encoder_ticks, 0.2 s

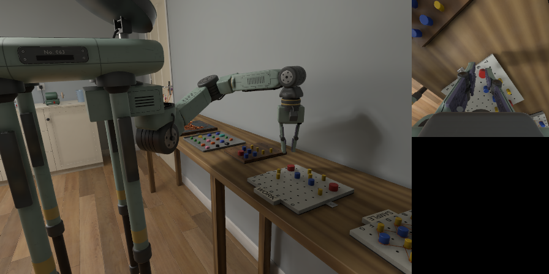R joints -34 110 78 106 68 95 54, 650 -175 91, 0 0 -100, 78 -62 0, 21. Torso joints 582. Base. Camera 6 -788 383, 44 86 -28, 88 -46 -4
1658,3295,2934,3250,2818,3134,2663,21,582,0,0,2048

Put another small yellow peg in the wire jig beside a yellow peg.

1595,3281,2928,3247,2830,3150,2728,21,582,0,0,2048
